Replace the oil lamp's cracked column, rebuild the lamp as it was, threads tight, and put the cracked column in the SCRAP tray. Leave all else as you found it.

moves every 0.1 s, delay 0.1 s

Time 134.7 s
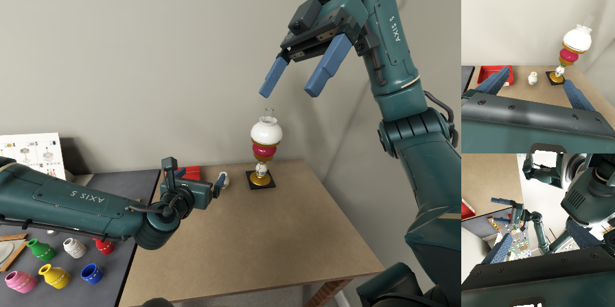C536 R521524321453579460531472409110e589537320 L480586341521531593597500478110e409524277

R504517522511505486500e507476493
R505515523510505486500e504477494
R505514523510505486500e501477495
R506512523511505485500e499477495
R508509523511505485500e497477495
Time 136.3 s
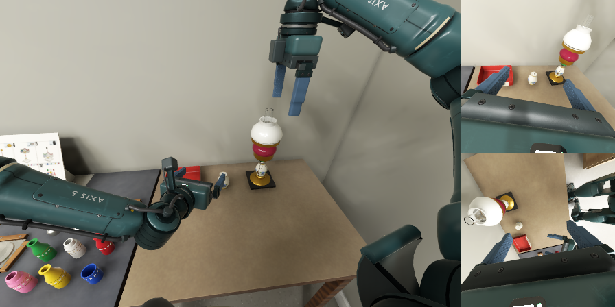C536 R530536345499600500507500400110e590514314 L480587341521531593597500478110e409525277

R500523500e500523500 L500524500e499523500
R500525500e501523500 L500525500e500524501
R500524500e501522500 L500524500e500524501
R500520500e499520500 L500520500e499520500
R500513500e498516500 L500513500e499513498
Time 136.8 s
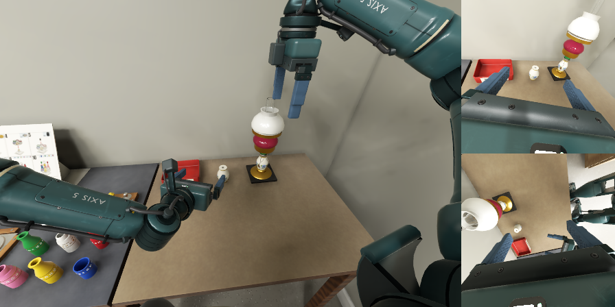C536 R530537345499600500507500400110e590516314 L480588341521531593597500478110e409527277

hold
hold
hold
hold
hold
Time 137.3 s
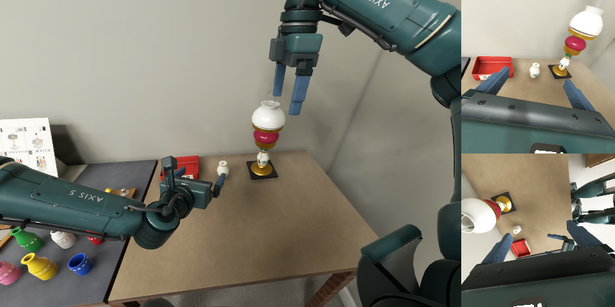C536 R530535345499600500507500400110e590514314 L480586341521531593597500478110e409524277

B501499499
B506494493
B512486483
R501501502500500500500 B519478474
B524473468
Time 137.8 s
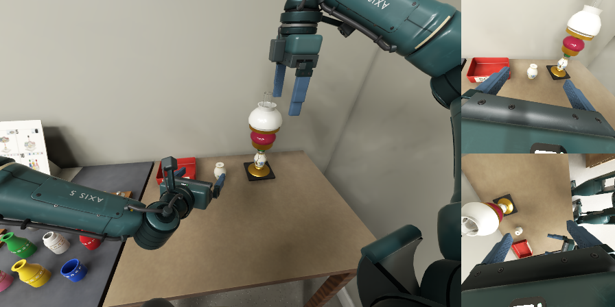C536 R530535345500600500507500400110e592514315 L480586341521531593597500478110e411524280

B527469464
B528468463
B526470465
B523474469
B518480476
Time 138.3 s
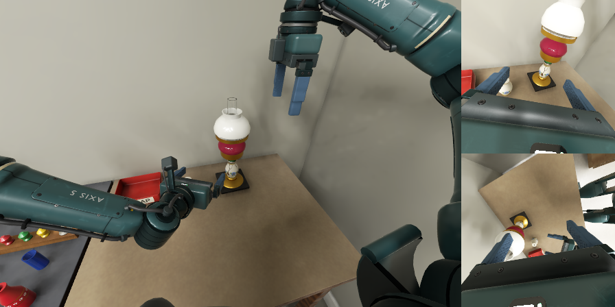C536 R530535345499600500507500400110e590514313 L480586341521531593597500478110e409524277

B512487484
hold
hold
hold
hold
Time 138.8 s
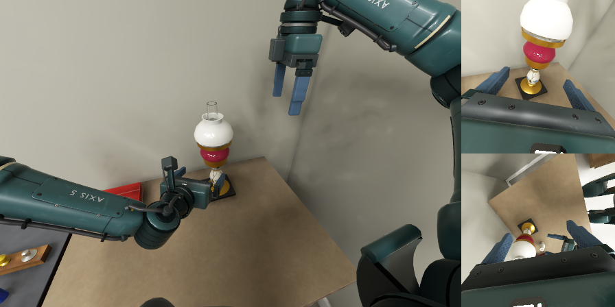C536 R530535345500600500507500400110e590514314 L480586341521531593597500478110e409524277

hold
L500500500
hold
hold
L501501507500501500500
L502501514500503500500
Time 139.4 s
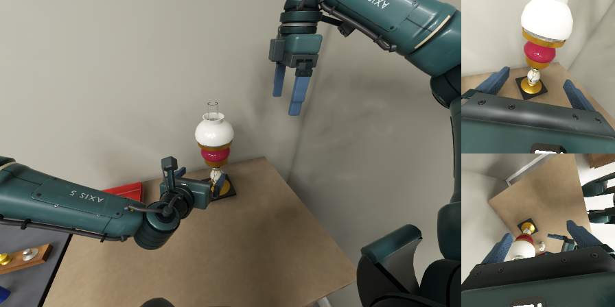C536 R530535345500600500507500400110e590514314 L480586342521531593597500477110e409524277

L503502521500505500500
L504502525500505500500
L504502522500505500500
L503501516500504500500
L501500508
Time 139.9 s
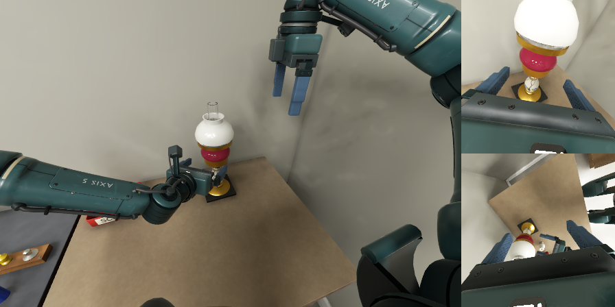C536 R530535345500600500507500400110e590514314 L482587353529531591595500469110e410526278

hold
hold
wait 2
L502500508
L504500517
L507501525
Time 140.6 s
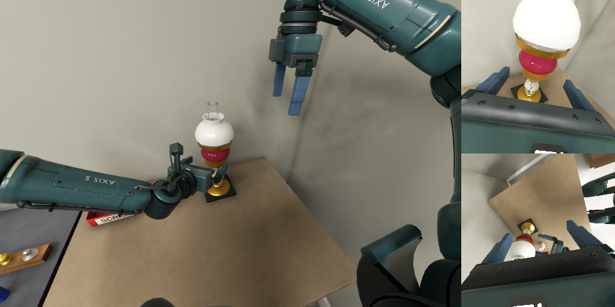C536 R530535345500600500507500400110e590514314 L483587357530531590595500469110e412527279

L508501529
L509501528
L508500525
L506500518
L504500512
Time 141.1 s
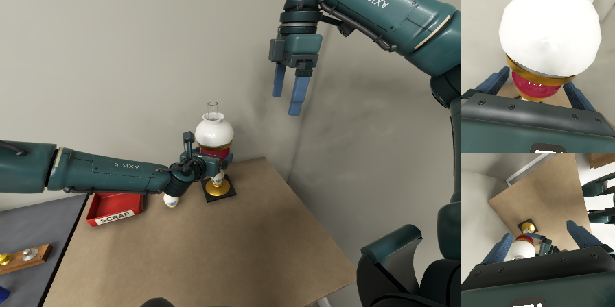C536 R530535345500600500507500400110e590514314 L487587371530531590595500469110e420530283

hold
hold
L500500500
L500500500500500500480
L500500500
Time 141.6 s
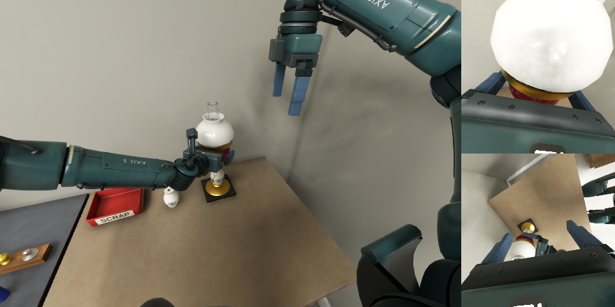C536 R530535345500600500507500400110e590514314 L487587373530531590595500469109e421531284

hold
hold
hold
hold
L501489500
L502478498
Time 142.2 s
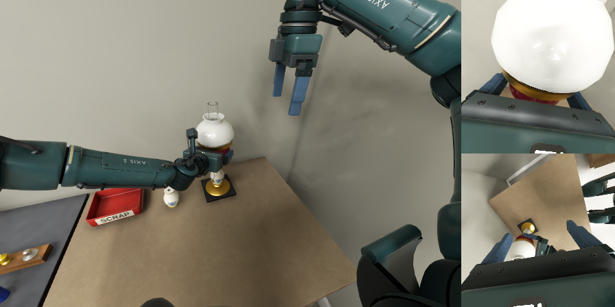C536 R530535345500600500507500400110e590514314 L488587373530532590595500469102e421530283

L510468493501501500500e504472495
L519468485501503500500e507472495
L531476478501505500500e511479497
L538487473501506500500e514488500
L540504472501507500500e514503505
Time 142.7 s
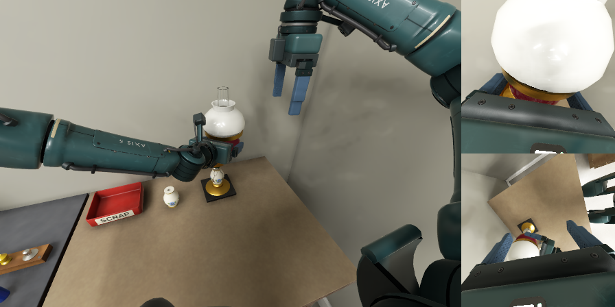C536 R530535345500600500507500400110e590513314 L498575366534531588593500464102e424519281

R499501500500501500460 L535520474501508500500e512516508
R495506503500503500460e498497500 L528535479500507499500
R490512506500506500460e497494499 L522543484500506499500
R484518509500511500460e493491500 L519546486500506500500
R479524512500515500460e488494504 L518547486500506500500e504549505
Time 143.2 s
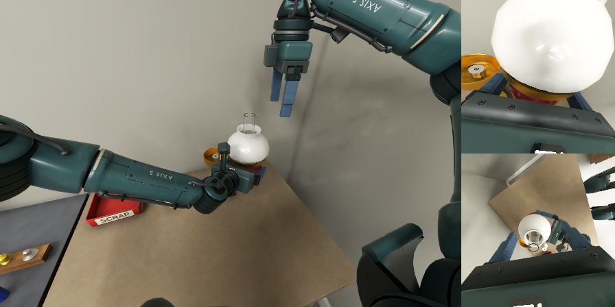C536 R526540347500600500497500400080e588511314 L515594353547531583587500451102e432533286

R476528514501516500461e484499509 L518547486501506500500e501555502
R474530515501517500500 L517548486500506499500e500557497
R475530515500518500500 L515545488500505499500e503553494
R475530514500517500500 L511540491501504500500e505544492
R475529514501517500500 L507533494e504537491
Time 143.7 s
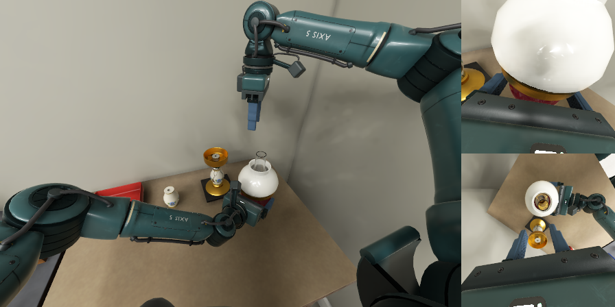C536 R512556355500600500465500406041e577513319 L524619347555531578582500442102e433562285

R474529514501517500500 L503527496500501500500e501533490
R474530515500517500500 L500519498
R475529515500517500500 L500510500
R475529515501517500500 L500504499
R475529514501517501500
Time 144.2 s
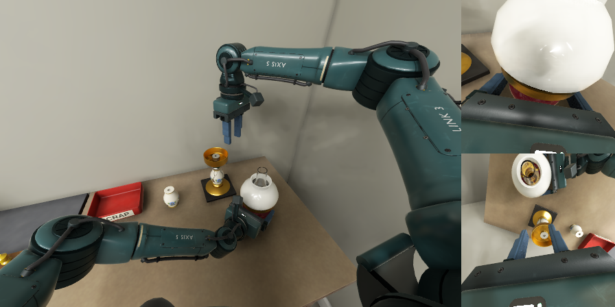C536 R498573364501600500437500423041e562518325 L525629346555531577581500442102e434572281

R476528514501517501500
R478526513500515500500
R482520510500512500500
R488514507501508500500
R495506504
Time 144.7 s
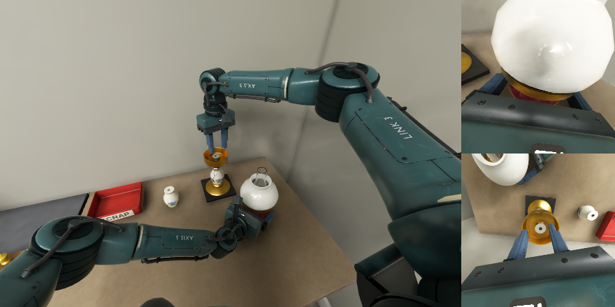C536 R488585370500600500419500441041e550524328 L525629346555531577581500442102e434572281

R498501501
R500499500500500500500
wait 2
L500502499500500500510
hold
R500500500
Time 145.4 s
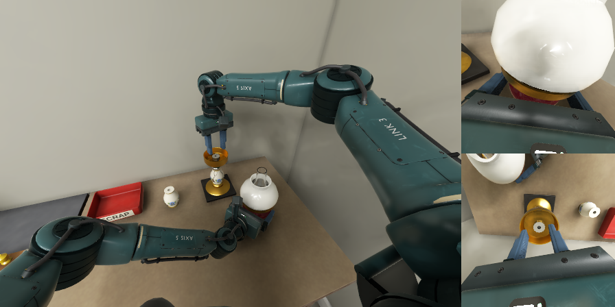C536 R487585370500600500419500441041e549525328 L525629346555531577581500442108e434572282

hold
R500501500 L499500499
R499508501 L494500492
R497515502 L488500484
R497517501 L481500476
R498516501500502500500 L476499471500500500460
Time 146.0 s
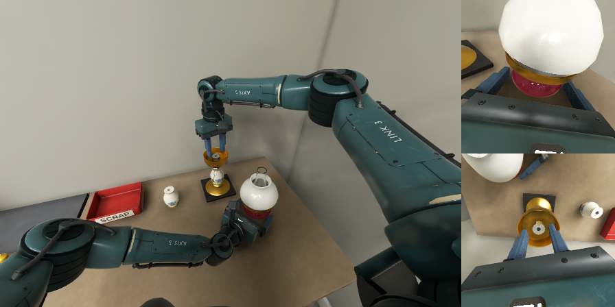C536 R486591371500600500419500441041e548527329 L520629339555531577581500442110e428572280

R499510501500512500500 L474498480498498501460
R500504500500525500500 L473496494496495502460
R500501500501540500500 L470494511493492503460
R500501500501550500500 L466492523491489504460e492470507
R500501500500554500500 L462490530490487504460
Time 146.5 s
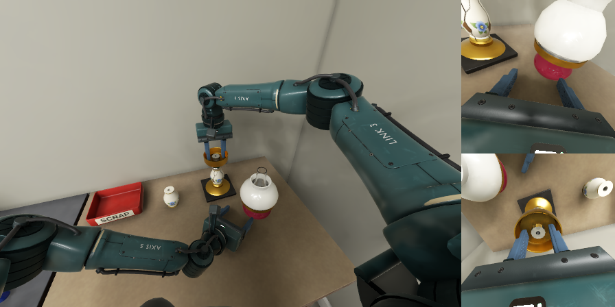C536 R486594371500600500401500484041e547528329 L506627338547539579586498450076e418567279

R501502500500555500500 L461490531490486505460
R500502500500555500500 L461489531489486505460
R500502500500555500500 L463490529489487504462
R500501500501556500500 L468496524491489503500
R500501500501554500500 L476504517494492503500
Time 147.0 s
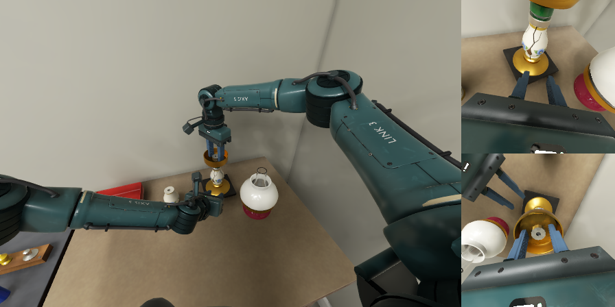C536 R486595371500600500436500577041e547527328 L485622354523557579596498473031e417549283

R500501500500544500500 L485513510496495502500
R500501500500532500500 L493519505498497501500
R500501500500518500500 L498518502
L500512500
L500506499
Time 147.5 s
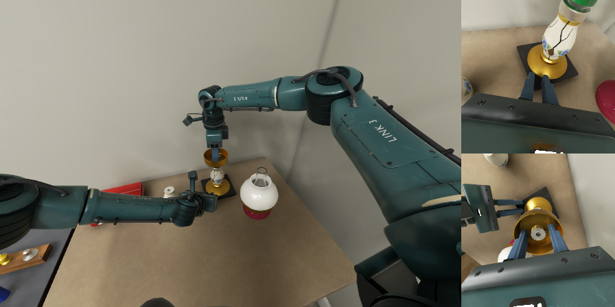C536 R486595371500600500492500600041e546525328 L479629358516561577598500480016e419551283

hold
hold
R500501501500500500474
hold
hold
hold
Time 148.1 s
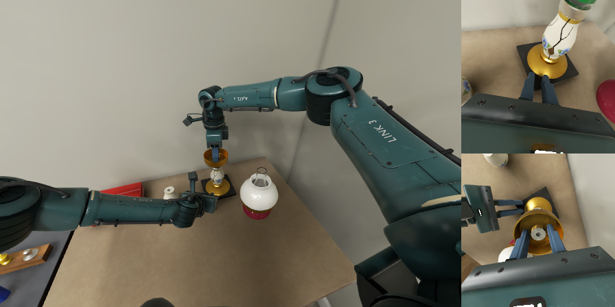C536 R486595371500600500492500600028e546525328 L479629358516561578598500480016e419551283

hold
hold
R500500500500496500500
R500500500500479500500
R500500500499460500500
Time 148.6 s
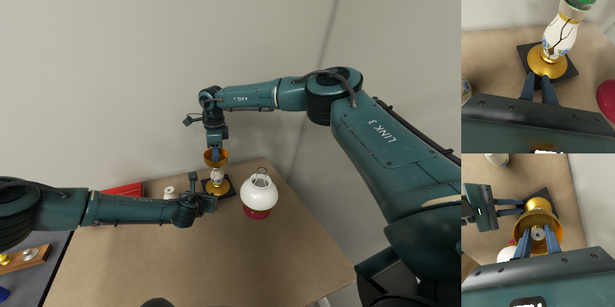C536 R486595371500600500486500599026e546525328 L479629358516561578598500480016e419551283

R500500501499450500500
R500500501500446500500
R500500501500445500500e500502501
R500500501500445500500
R500500501500445500500
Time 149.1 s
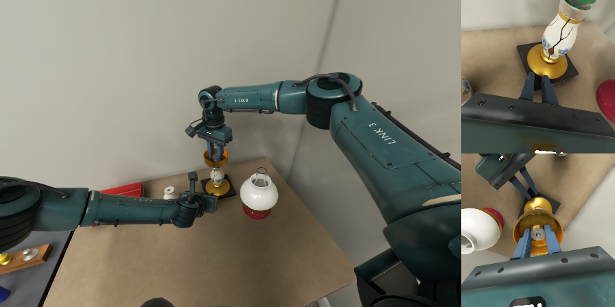C536 R486595371500600500411500545026e547528329 L479629358516561578598500480016e419551283

R500500501500445500500
R500500501500445500500
R500500501500444499500
R500500501500444499500
R500500501499445500500
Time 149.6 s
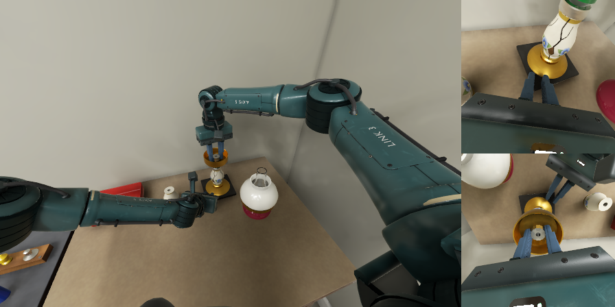C536 R486595371500600500417500445026e548530329 L479629358516561578598500480016e419551283

R500500501500445500500
R499500501500445500500e499500500
R499500501500445500500
R499500501500445500500
R499500501500445500500
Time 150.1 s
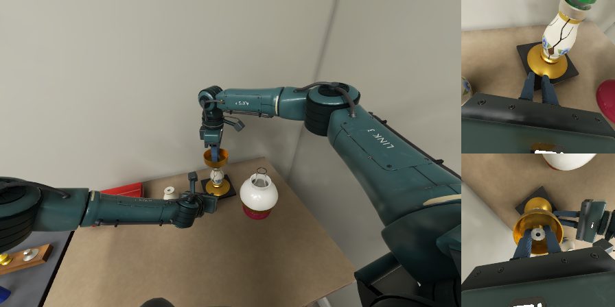C536 R486595371500600500505500400026e548532330 L479629358516561578598500480016e419551283

R499500501500445500500
R499500500500444500500
R499500500499444500500
R499500500499445500500
R499500500500445500500
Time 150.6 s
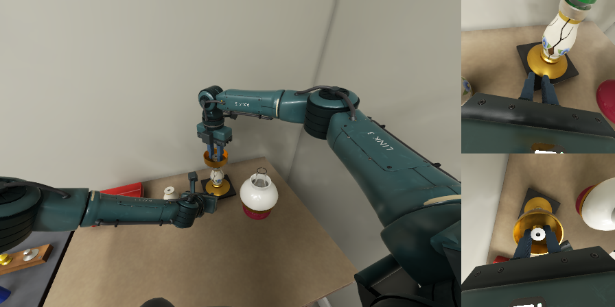C536 R486595371500600500593500463026e549535330 L479629358516561578598500480016e419551283

R499500500500444500500
R499500500500445500500e499499500
R499500500500447500500
R499500500499452500510
R499500500500471500500
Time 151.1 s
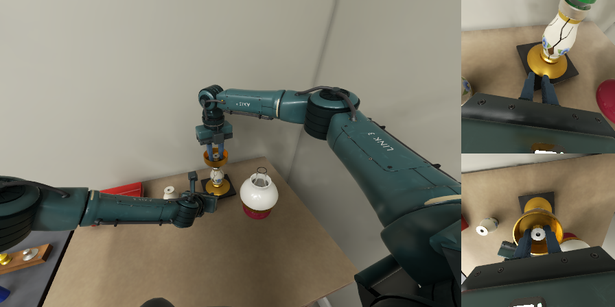C536 R486595371500600500586500551028e549535330 L479629358516561578598500480016e419551283

R500501500500490499500
hold
R500501500500503500500
R500501501500521500500
R500500501500540500500
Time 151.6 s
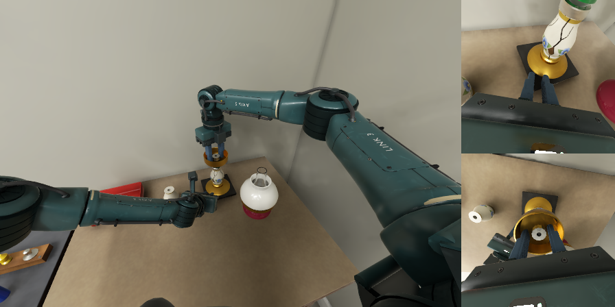C536 R486595371500600500584500555036e549535330 L479629358516561578598500480016e419551283

R500500500500551500500
R500500500500554500500
R500501501500555500500
R500501501501555500500e499495500
R500500501501555500500
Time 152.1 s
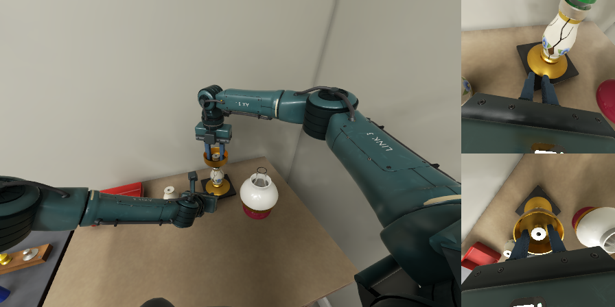C536 R486595371500600500595500469036e548535330 L479629358516561578598500480016e419551283

R500500501500555500500
R500501501500556500500
R500500501500555500500
R500500500500555500500
R500500500500555500500e500495499
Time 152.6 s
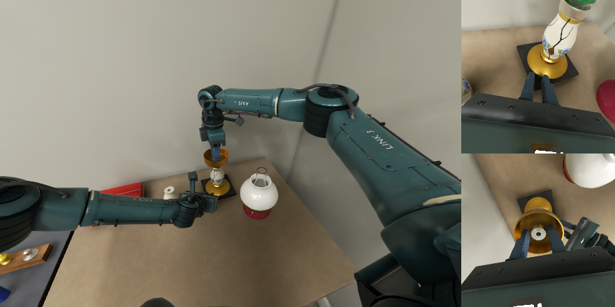C536 R486595371500600500521500402036e548533330 L479629358516561578598500480016e419551283

R500500500501555500500
R500500501501555500500
R500501501500556500500
R500501501500556500500
R500500500500555500500
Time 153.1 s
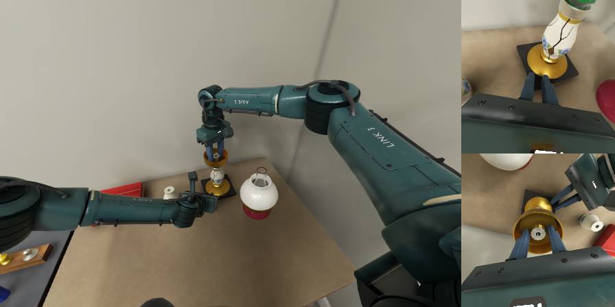C536 R486595371500600500419500441036e548531329 L479629358516561578598500480016e419551283

R500500500500555500500e498493499
R500501500500555500500
R500500500500555500500
R500500500500555500500
R500500500501555500500
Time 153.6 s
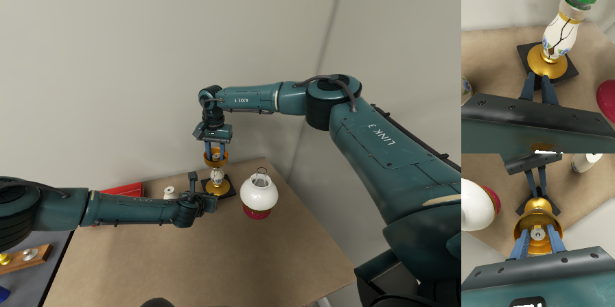C536 R486595371500600500408500540036e547528329 L479629358516561578598500480016e419551283

R500501500500555500500
R500501500500555500500
R500500500500553500500
R500500501500548500500e497493498
R500501501500529500500
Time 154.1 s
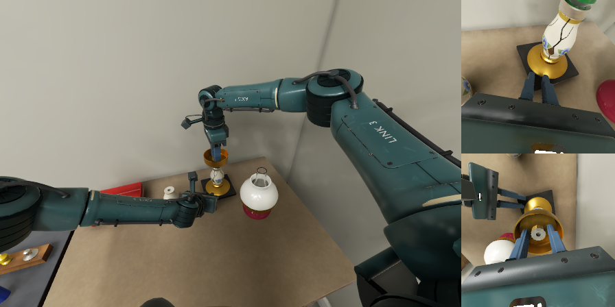C536 R486595371500600500475500597036e547526329 L479629358516561578598500480016e419551283

R500500500500510500500
R500500500
hold
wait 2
R500500501500500500479
R500500501500497500500
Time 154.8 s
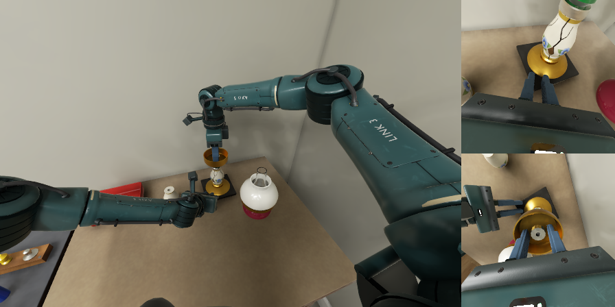C536 R486595371500600500492500600036e546525328 L479629358516561578598500480016e419551283

R500501501500479500500
R500501502500460500500
R501501502500450500500
R501501502500446500500
R501501502500445499500
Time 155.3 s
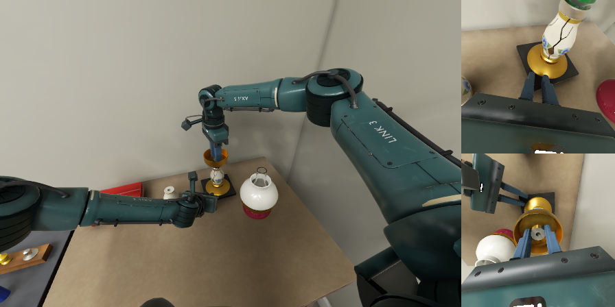C536 R486595371500600500445500583027e547526329 L479629358516561578598500480016e419551283

R501501502500445499500
R500501502499445500500
R500501502499444500500
R500501502500444500500
R500501502501445500500e501500500
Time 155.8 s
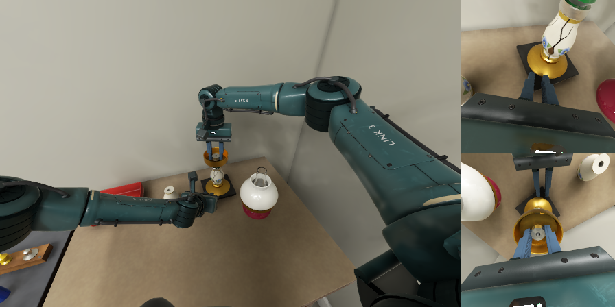C536 R486595371500600499400500494027e547530329 L479629358516561578598500480016e419551283

R500501502500445500500
R500501502500445500500
R500501502500445500500
R500501502500444500500
R500501502500444501500
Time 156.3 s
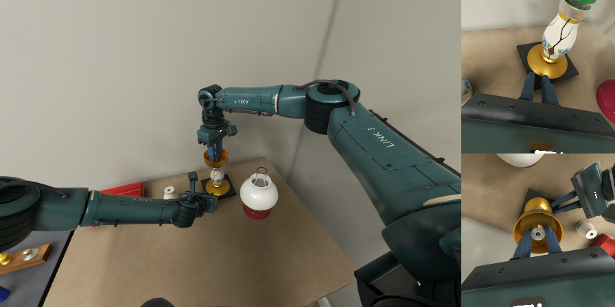C536 R486595371500600500464500407027e548532330 L479629358516561578598500480016e419551283

R500501502500445501500
R500501502500445500500
R500501502500445500500
R500501502500445500500
R500501502499445500500e498499500
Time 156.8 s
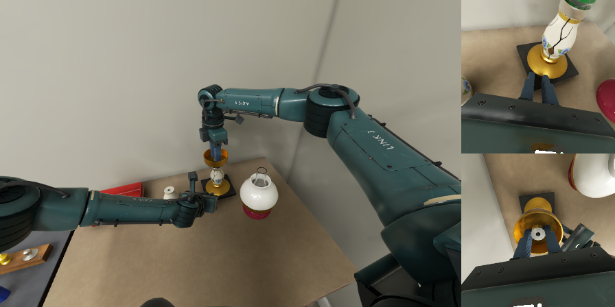C536 R486595371500600500554500416027e548533330 L479629358516561578598500480016e419551283

R500501502499445500500
R500501501500445500500
R500501501500445500500
R500501501500445500500
R500501501500447500500
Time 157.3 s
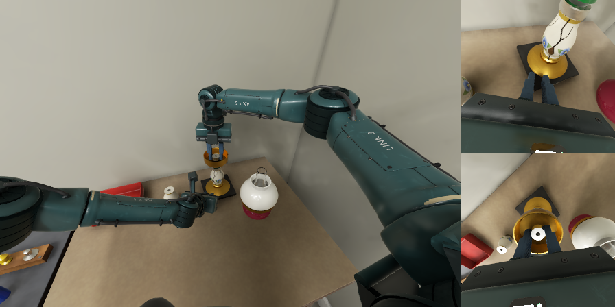C536 R486595371500600500599500514027e549535330 L479629358516561578598500480016e419551283

R500501501500452500510
R500501501500471500500
R500501501500490500500
hold
R500500500500503500500
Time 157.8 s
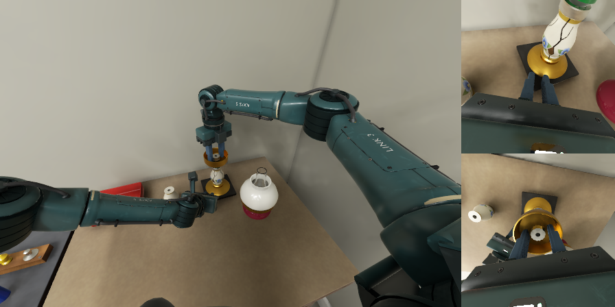C536 R486595371500600500576500565037e549535330 L479629358516561578598500480016e419551283

R500500500500521500500
R500501501500540500500
R499501501500550500500
R499500500500554500500e497495500
R500500500500555500500
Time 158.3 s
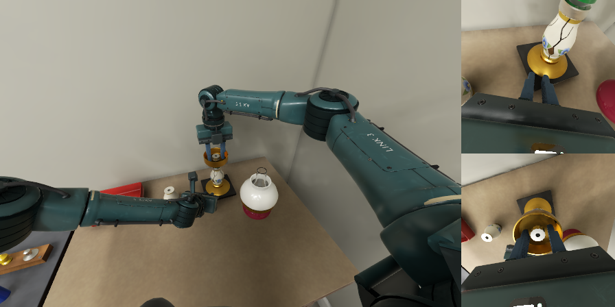C536 R486595371500600500598500520037e549535330 L479629358516561578598500480016e419551283

R500500501500555500500
R500501501500556500500
R500500501500555500500
R500500500500555500500
R500501500501555500500
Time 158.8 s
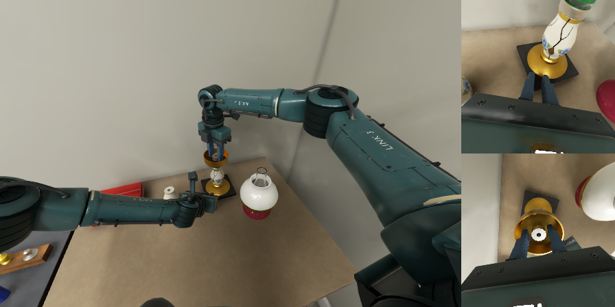C536 R486595372500600500567500426037e548533330 L479629358516561578598500480016e419551283

R500501501501555500500e500494499
R500500501500555500500
R500500501500555500500
R500501500500555500500
R500500500500555500500
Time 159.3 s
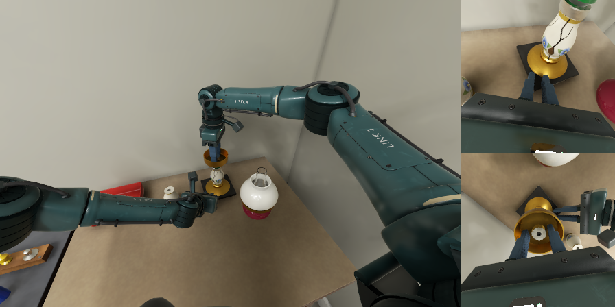C536 R486595372500600500460500408037e548531329 L479629358516561578598500480016e419551283

R500500500500556500500
R500500501501556500500
R500500500501555500500
R500500500500555500500e498493499
R500501500500555500500
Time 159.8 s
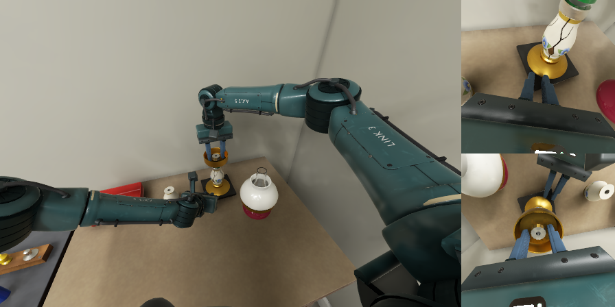C536 R486595371500600500402500479037e548530329 L479629358516561578598500480016e419551283

R500501501500555500500
R500500500500555500500
R500500500500555500500
R500501500500555500500
R500501501500553500500
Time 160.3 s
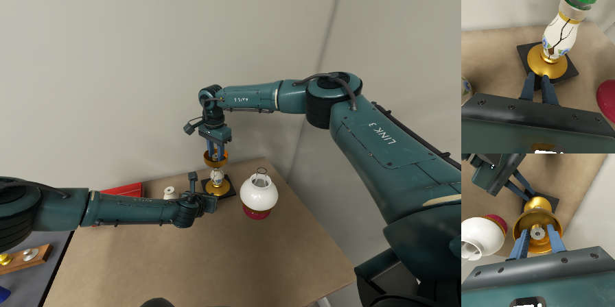C536 R486595371500600500432500573037e547527329 L479629358516561578598500480016e419551283

R500500501500547500500
R500500500500529500500
R500500500500510500500
R500500500500502500500
hold
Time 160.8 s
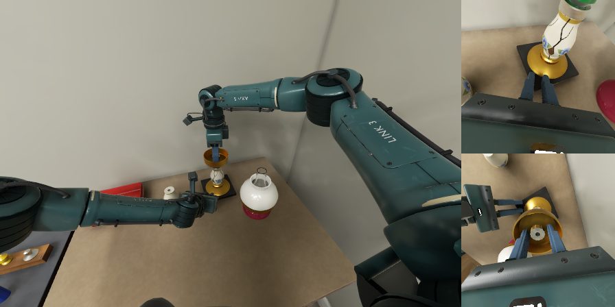C536 R486595371500600500492500600037e546526328 L479629358516561578598500480016e419551283

hold
R500501501500499500479
hold
hold
hold
